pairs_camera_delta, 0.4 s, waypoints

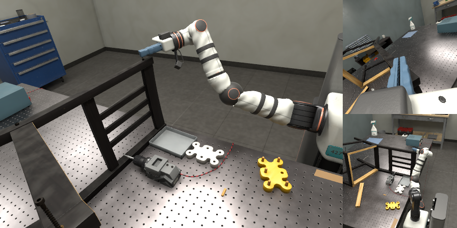R -103 -222 824, -89 40 -22, -37 -37 85, 3. Camera 627, -10 -82 -56

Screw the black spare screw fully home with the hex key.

position x=-1 y=+5 z=-1 rotation rx=+6.8 ry=+26.8 rz=+13.8 grip=-3
